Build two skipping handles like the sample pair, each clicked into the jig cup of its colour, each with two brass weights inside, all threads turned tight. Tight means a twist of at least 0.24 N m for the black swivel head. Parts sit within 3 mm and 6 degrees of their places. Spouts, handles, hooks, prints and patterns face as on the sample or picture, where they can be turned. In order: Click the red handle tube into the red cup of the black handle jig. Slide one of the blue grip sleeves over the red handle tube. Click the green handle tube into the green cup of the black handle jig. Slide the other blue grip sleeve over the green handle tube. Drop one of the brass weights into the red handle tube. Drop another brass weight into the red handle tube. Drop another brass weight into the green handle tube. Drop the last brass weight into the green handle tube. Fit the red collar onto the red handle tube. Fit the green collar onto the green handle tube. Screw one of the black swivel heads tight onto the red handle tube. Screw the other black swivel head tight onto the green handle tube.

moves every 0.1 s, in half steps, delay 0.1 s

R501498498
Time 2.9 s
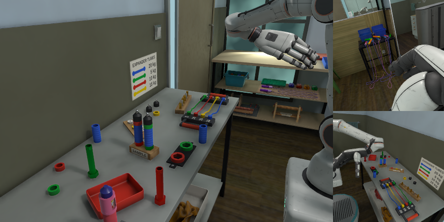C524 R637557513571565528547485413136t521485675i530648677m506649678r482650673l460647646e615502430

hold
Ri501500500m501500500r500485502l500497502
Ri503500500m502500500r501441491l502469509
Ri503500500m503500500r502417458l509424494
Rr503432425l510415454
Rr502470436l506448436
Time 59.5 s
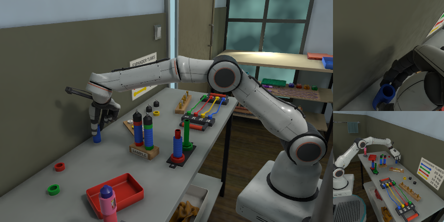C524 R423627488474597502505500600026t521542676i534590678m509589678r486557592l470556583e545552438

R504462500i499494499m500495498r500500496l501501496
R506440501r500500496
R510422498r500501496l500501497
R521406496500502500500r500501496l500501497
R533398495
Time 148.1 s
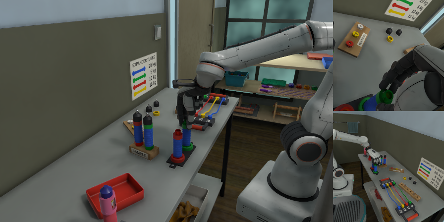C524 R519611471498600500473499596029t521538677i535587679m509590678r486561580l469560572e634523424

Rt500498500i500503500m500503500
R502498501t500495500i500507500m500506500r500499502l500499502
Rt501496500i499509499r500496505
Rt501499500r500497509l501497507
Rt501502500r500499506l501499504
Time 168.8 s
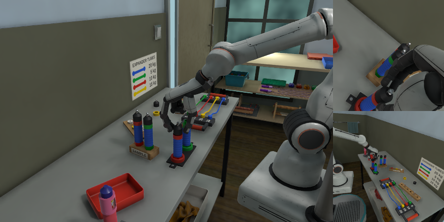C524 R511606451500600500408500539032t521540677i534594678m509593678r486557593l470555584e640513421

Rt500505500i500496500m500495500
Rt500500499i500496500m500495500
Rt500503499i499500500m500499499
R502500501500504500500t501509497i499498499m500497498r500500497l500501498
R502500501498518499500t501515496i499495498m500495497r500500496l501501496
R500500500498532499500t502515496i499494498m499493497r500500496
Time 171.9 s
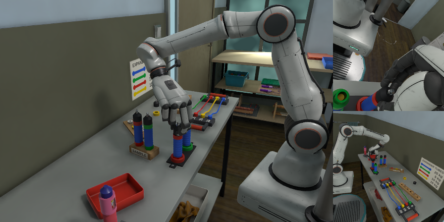C524 R509606451501600501556500417026t520543677i533591677m508590677r486561579l469559572e580516440

Rt502508498i500497499m500497499
Rt500501500i500499500m500499500
R504496500t500499500i500501500m500501500
Rt500499500i500502500m500502500
R502498501t500499500i500503500m500503500
R502498501500496500500t500498500i500503500m500503500
R502498501500476500500t501494499i500504500m500505500r500499502l500499502
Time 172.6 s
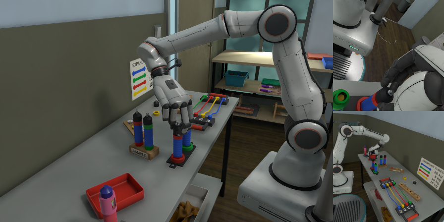C524 R510606451500600500557500418033t520540677i534595677m508594678r486561579l469559572e580516439

R502498501500450500500t501495500r500497509l501497508
R501500498500422500500r500498506l500498505
R501500498501404498500r500496506l501497505
R499498497501396498500i500500501r500497505l501498504
R501500498503394499500
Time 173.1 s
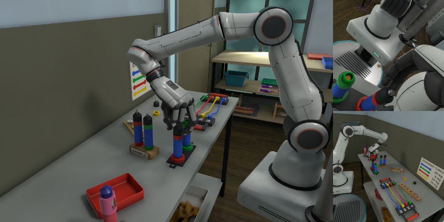C524 R509606451499600500595501468041t521535677i534598677m508598678r486557588l469555579e575517434

R503500499503396499500r500500503
R503498499503394499500r500501502l501500502
R503496499503394499500r500501502
R503496497503396499500l500501502
R503498497503394499500r500501501
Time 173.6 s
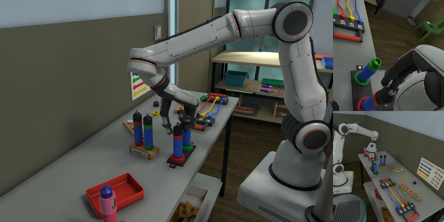C524 R510606450499600499578501562041t521535677i534598678m508598678r486556593l470555584e589512427

R504498500502394501500
R504498500502394501500
R504498500502396501500
R504498500501394503500
R506496501499398502500
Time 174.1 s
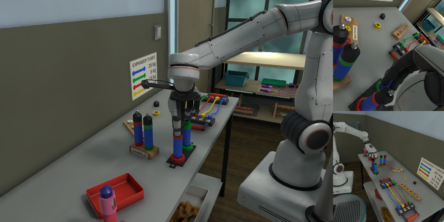C524 R510607450501600500480500598041t521535677i534598678m508598678r486557594l470555585e619509428

R504496500501412503500
R502498501500424504500
R504498502498432504500
R503496503498444504500
R501496503500456504500
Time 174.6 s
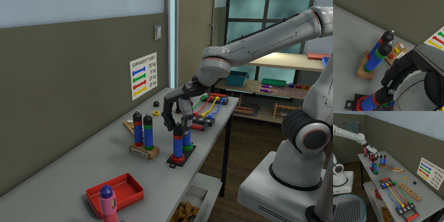C524 R511607450501600499421501561041t521535677i534597678m508598678r486557594l470555585e638512425

R501498503501462503500
R501498503499462502500
R501498503499464502500
R501498503499464502500
R501500503499464502500
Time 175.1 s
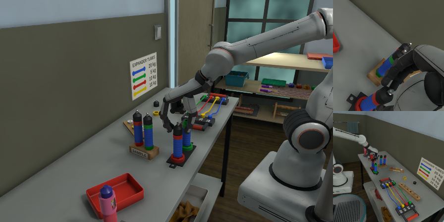C524 R511606450501600500405501532041t521535677i534597678m508598678r486557594l470555585e639513420

R498498504499464502500
R499498502498464499500
R499500502498462499500
R501500503497462501500
R501500503497458501500
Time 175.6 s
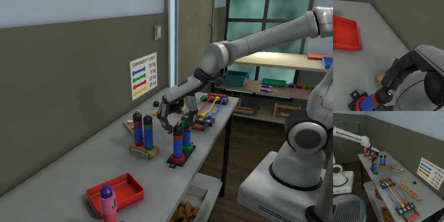C524 R510606451500600500400500493041t521535677i534597678m508598678r486557594l470555585e633511418

R500498500500452500500
R500500500500448500500
R500500500498444499500
R499500502498436499500
R499500502499426497500
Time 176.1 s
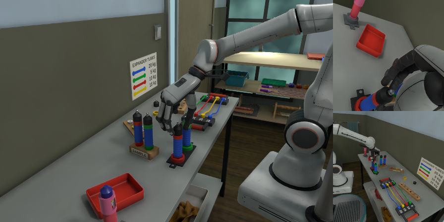C524 R510606450500600501414500450041t521535677i534597678m508598678r486557594l470555585e619509423

R502502501499418497500
R502502501497408497500
R500500500498408495500
R499500502500422496500
R502500501500444496500
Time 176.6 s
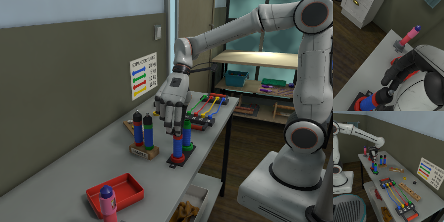C524 R510606450499600501477500403041t521535677i534597678m508598678r486557594l470556585e597510436

R503500499498470495500
R502502501
R504500502501500498500
hold
hold
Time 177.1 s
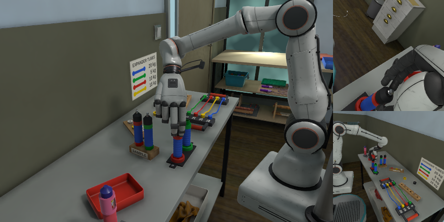C524 R510606451500600500496500400041t521535677i534597678m508598678r486557594l470556585e593511438

R502500501
Rt501502500i500498500
Rt501506500i500494500m500496500
R502500501i500494500
Rt500505500i500494500m501496500
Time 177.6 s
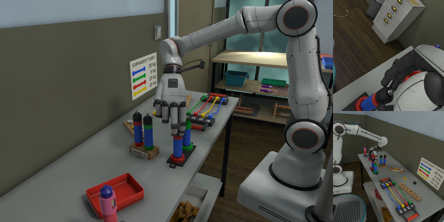C524 R510606451500600500496500400034t521539677i534594678m508596678r486557594l470556585e593511438

Rt500505500i500494500m501496500
Rt500500499i500499499m500496500
Rm500495500
Rt500504499i499495499m499500500
Rt500510498i499492499m500498499r500500498l501500498
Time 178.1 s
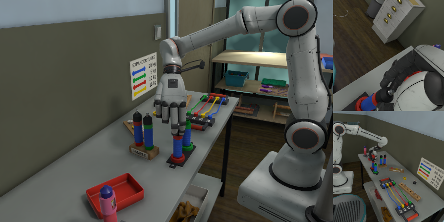C524 R510606450501600500496500400030t521540676i534591678m509591678r486557594l470556585e593511438

R502500501500518500500t501514497i499491498m500497498r500500496l501501496
R502500501500542500500i499492498m500496498r500500496
R504498500499568502500m500496498r499500496l501501496
R504500500501588503500t502514497i498491498m500495498r499500496l501501497
R504498502501592503500t502516496m500494498r500500496l500501497
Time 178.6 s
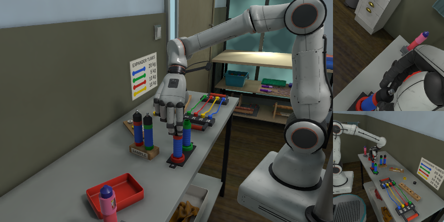C524 R510607451502600500459500409027t521542676i534590678m509591677r486557588l470557579e605509432

R504498502501588503500i498490497r500501496l500501497
R503500499500580504500r500501496l500501497
R503498499502570505500r500501496l500501497
R504498502503558503500
R504498502504554502500r500501497l500501497
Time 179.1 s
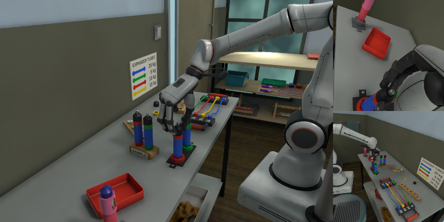C524 R510607450501600499407500462026t521543676i534590678m509590677r486558582l469559574e625510420

R502498501502550501500
R502498501501544503500r499502498
R502498501504540502500
R502498501502538501500
R502498501502538501500
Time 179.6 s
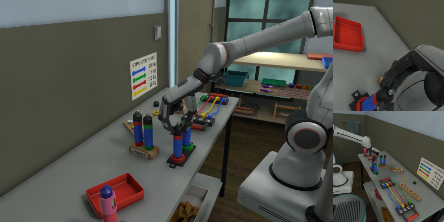C524 R510607450501600499400501509026t521543676i534590679m509591677r486560579l469560572e636512418

R502498501502536501500
R502498501500536500500
R502498501500538500500
R502498501500538500500
R502498501500538500500
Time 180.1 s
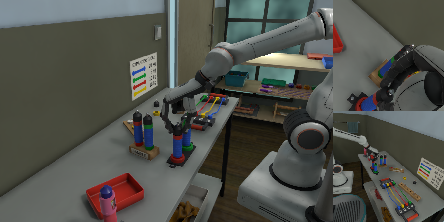C524 R510607450500600499408500540026t521543676i534590679m509591677r486560579l469560572e640513422

R502498501500538500500
R502498501501540498500
R503500499501550498500
R501498498500560500500
R500498500500568500500
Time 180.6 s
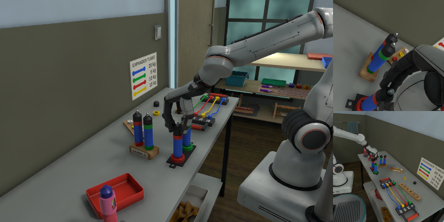C524 R510607450499600499433500574026t522543676i534590679m509591678r486560579l469560572e634511427

R500500500501580498500
R500498500501596498500
R500498500499604497500
R497500501497604497500
R497498501497604497500
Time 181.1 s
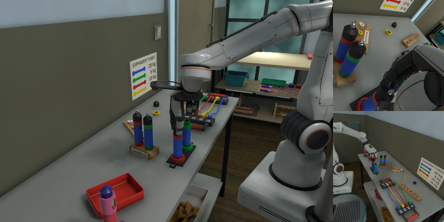C524 R510607450498600500512500599026t521543676i534590679m509591678r486560579l469560572e607509427

R499498502499608497500
R499500502499606497500
R499498502496604498500
R498498504496606498500
R500500504496604500500
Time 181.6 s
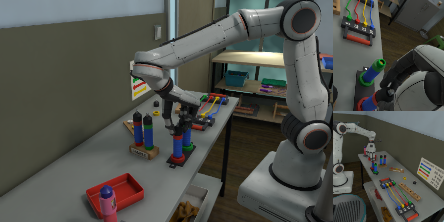C524 R510607450499600502590500543026t521543676i534590678m509591678r486560579l469560572e580515429

R501500503496606500500
R501498503496604500500
R501498503497604503500
R504498502497604503500
R504498502497590503500t504515496m499493497r500502500
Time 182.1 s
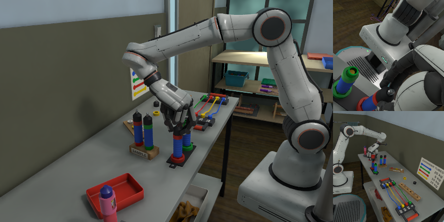C524 R509607450501600502585500447026t521543676i534590678m509591677r486560579l469560572e575517438

R504498502496568505500
R504498502498542505500
hold
R502498501
hold
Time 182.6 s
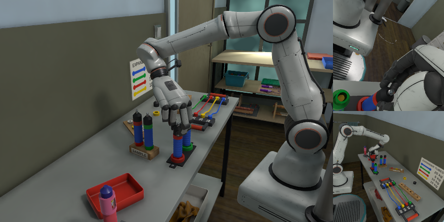C524 R510607450501600501555500417026t522543676i534590678m508590677r486562579l469559572e580516439

R502498501497500501500t502511498i499492498m500496499
Rt500505499i499497499m500498499
R502496501t500499500i500501500m500501500
Ri500501500
Rt500498500i500501500m500502500
Rt500498500i500502500m500502500
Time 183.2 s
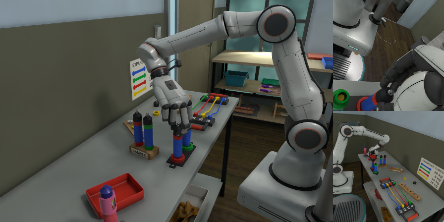C524 R510607451501600500555500417031t521540677i534592679m508593677r486562579l469559572e580516440

R502498501500498500500t500496500i500505500m500504500r500500501l500500501
R502498501500480500500t500495500i499507499m500505500r500500504l500499502
R503498499500456500500i499504499m500503500r500497508l501497507
R501500498502428501500r500494507l502496507
R500500500502408501500m500501500r500497507l501498507
R501498498501396498500r500499506l500500504
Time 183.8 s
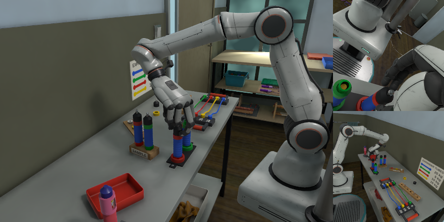C524 R509607451499600500588501453041t521535677i533598678m508597677r486556589l470555580e576517437

R501498498502394496500l500500503
R501498498503394497500r500500503l501500503
R503500499503394499500
R505498498503394499500
R505496498503394499500
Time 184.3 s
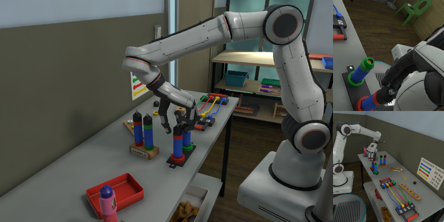C524 R509607450499600499591501540042t521535677i533598678m508598677r486557594l470556584e583514428

R503496499503394499500
R504498500502394501500
R504498500502394501500
R504496500502396501500
R504498500501396503500
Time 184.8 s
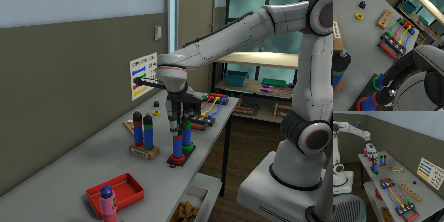C524 R510607450501600500505500600042t521535677i533598678m508598677r486557594l470556585e610509427

R506498501499396502500
R506496501501406503500
R504496502500420504500
R502498501498428504500
R502498501501440503500
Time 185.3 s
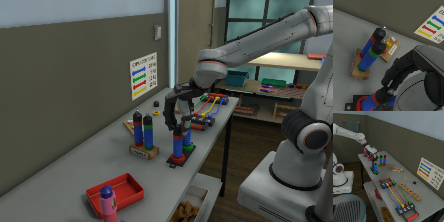C524 R511607450501600499434501575042t521535677i533598678m508598677r486557594l470556585e635512426

R501496503501454503500
R501498503498462504500
R503498503498462504500
R503498503499462502500
R501498503499462502500
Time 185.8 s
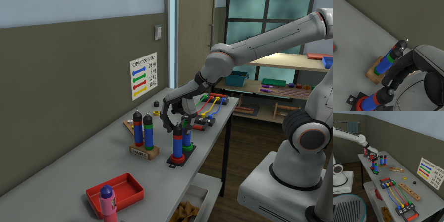C524 R511607450501600500408501540042t521535677i533598678m508598677r486557594l470556585e640513421

R499498502499464502500
R501498503499464502500
R501500503500464500500
R499500502500462500500
R499500502497462501500
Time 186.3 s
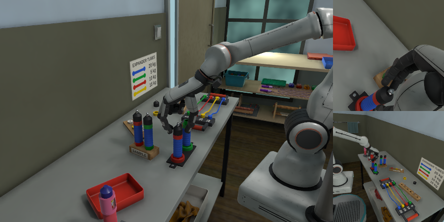C524 R510607450501600501400501506042t521535677i533598678m508598677r486557594l470556585e635512418

R501500503497458501500
R501498503498452499500
R499500502498450499500
R499500502498448499500
R500500500498438499500
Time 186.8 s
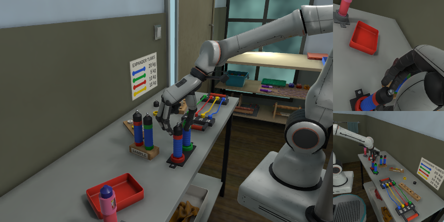C524 R510607450500600500407500462042t521535677i533598678m508598677r486557594l470556585e623509421

R502500501499428497500
R501500503499418497500
R500500500499410497500
R500502500499408497500
R500502500500420496500
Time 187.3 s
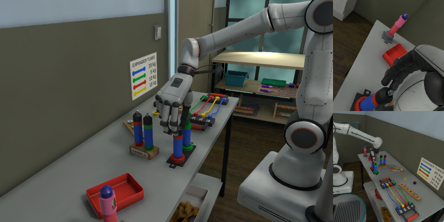C524 R510606450499600501458500409042t521535677i533598678m508598677r486557594l470556585e602509434

R501502503498442495500
R502500501498468495500
hold
hold
hold
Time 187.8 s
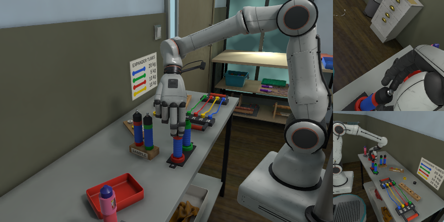C524 R510607450500600500494500400042t521535677i533598678m508598677r486557594l470556585e593511438

R504500502500500500500
Rt500501500i500501500
Rt500505500i500496500m501496500
R502500501
Rt500505500m500496500
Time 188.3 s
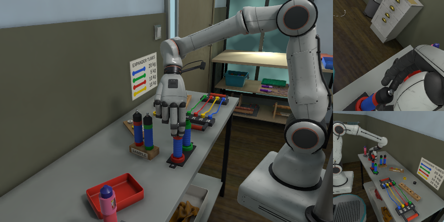C524 R510607451500600500494500400035t522539677i533595678m509595677r486557594l470556585e593511438

Rt500504500i500496500m500496500
Rt500504500m500496500
Rt500499500i500496501m500496501
Rt500502499i500501500m499500500
Rt501513497i499496499m500496498r500500498l500500498
R504500502500514500500t502523493i499491497m500492496r500500496l500500496
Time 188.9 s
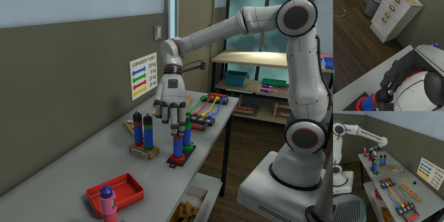C524 R510607451501600500494500400029t522542677i533592678m509591678r486557593l470556584e593511438

R503500499500538500500t502528491i499488496m500488495r500500496l501500496
R503498499500564500500t503526492r500500496l501501496
R503498499501586503500i498488496m499488495r500500496l501501496
R503498499501596503500t504526492r500501496
R504496500500588504500m499488496r500501496l500501497
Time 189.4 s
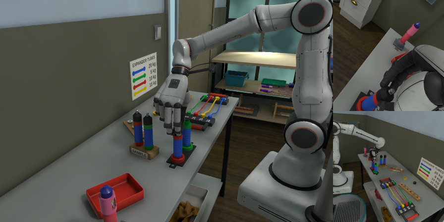C524 R510607451502600500443501418025t520544676i534590677m509590677r486557587l470557578e609509429

R503496499500580504500r500501496l500501497
R503496499503570503500
R503496499503560503500r499501497l500501497
R502496501501554503500
R502498501501552503500r499502498l500501498
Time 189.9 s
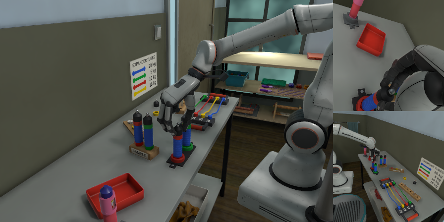C524 R510607451501600499404501471025t521544676i534591677m508590677r486558582l469558574e628510419

R502498501501546503500
R502496501502540501500
R500496500502536501500t504525492i498487496r500502499
R500496500502536501500
R502498501501538503500
